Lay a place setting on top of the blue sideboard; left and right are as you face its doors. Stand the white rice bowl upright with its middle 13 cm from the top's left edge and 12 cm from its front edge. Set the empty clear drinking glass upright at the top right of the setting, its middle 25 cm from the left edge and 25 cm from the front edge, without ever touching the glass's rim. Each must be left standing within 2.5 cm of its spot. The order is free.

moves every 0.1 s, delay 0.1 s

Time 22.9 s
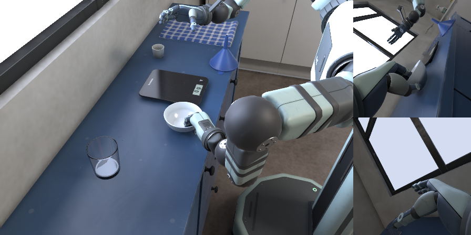C543 R500609466469502405409471529081t513490603i518589604m503590605r489590602e583579528 L511669414467578554529562428003t513471605i518454606m503456605r490456603e529593338

Lt504469483i498518490m501507495r501506497
Lt503475488i499514493m500505497
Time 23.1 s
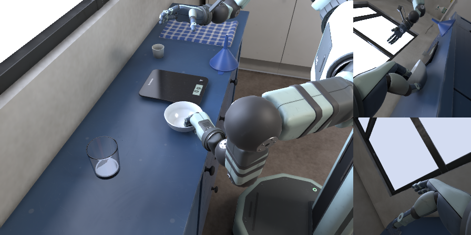C543 R500609466469502405409471529081t513490603i518589604m503590605r489590602e583579528 L511669414467578554529562427000t513469604i518455605m503457604r489457603e529593338

L501495500
L501491499t501477489i499515493m500504498
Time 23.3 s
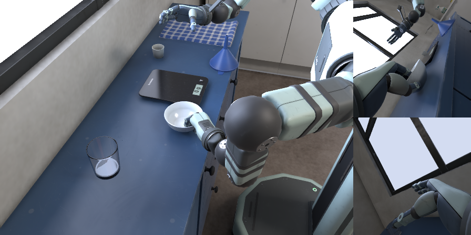C543 R500609466469502405409471529081t513490603i518589604m503590605r489590602e583579528 L511669414467578554529562427000t514467604i516456605m503459603r490458602e529592338

L500486498r500502499
L500485498
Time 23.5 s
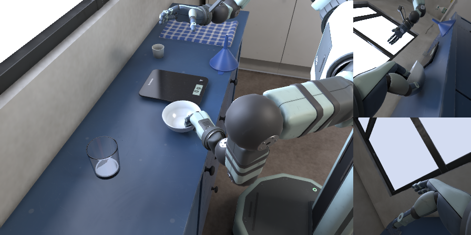C543 R500609466469502405409471529081t513490603i518589604m503590605r489590602e583579528 L511667414467578554529562427000t514467604i516455605m503459603r490459601e530590338

L501486498
L501490499t501474486i500517492m501505498r501503499
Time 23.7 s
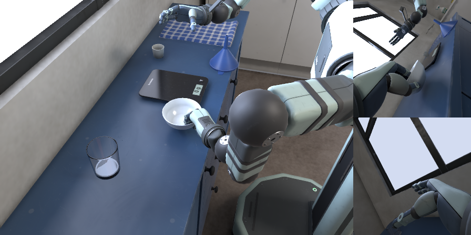C543 R500609466469502405409471529081t513490603i518589604m503590605r489590602e583579528 L511665414467578554529562427000t514467604i517455605m503459603r489458602e531588338

L501494499t502471483i499519490m501506497r501504498
Lt502468481i499521489m501507496r501505498
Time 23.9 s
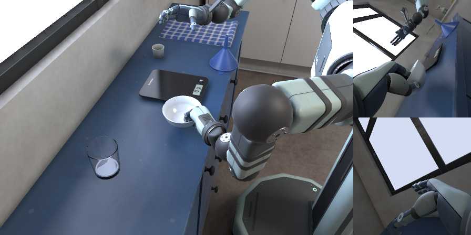C543 R500609466469502405409471529081t513490603i518589604m503590605r489590602e583579528 L511662413467578554529562427000t514467603i516455605m504459604r490458602e532586337

L501499500i499521488
hold
